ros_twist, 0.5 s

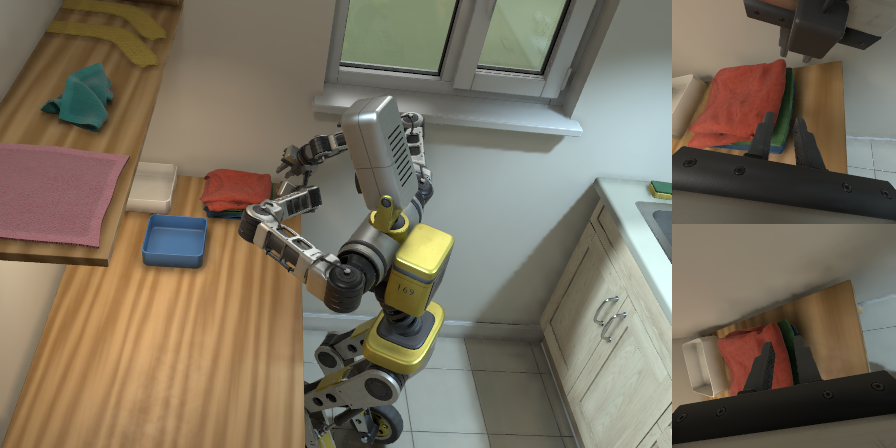R 517 -339 886, 60 -9 -79, -74 -42 -52, 25. L 460 -234 884, 67 -47 -58, -75 -43 -51, 25. Base. Camera -294 1294 2226, 26 -72 -64, -88 -45 14

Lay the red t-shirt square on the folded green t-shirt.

right_twist: {linear: {x: 0.014, y: 0.022, z: 0.086}, angular: {x: -0.16, y: 0.28, z: 0.01}}
right_gripper: {position: 0.025}
left_twist: {linear: {x: 0.009, y: 0.028, z: 0.085}, angular: {x: -0.16, y: 0.29, z: 0.00}}
left_gripper: {position: 0.025}
cmd_vel: {linear: {x: 0.000, y: 0.000}, angular: {z: 0.000}}
